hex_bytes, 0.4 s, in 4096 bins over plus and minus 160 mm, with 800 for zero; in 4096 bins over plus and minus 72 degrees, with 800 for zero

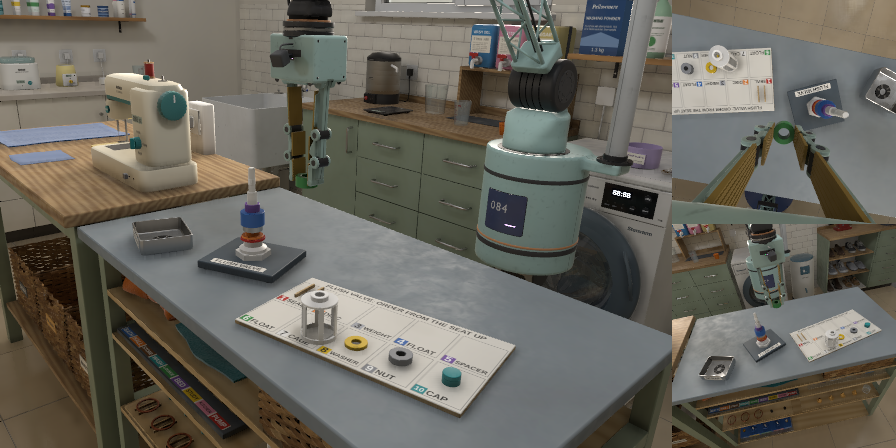R -48 266 1054, 0 100 -1, -70 1 72, 38. Camera 477, 1 33 94, 100 -3 0

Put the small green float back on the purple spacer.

9DCBAF65B800800800D16
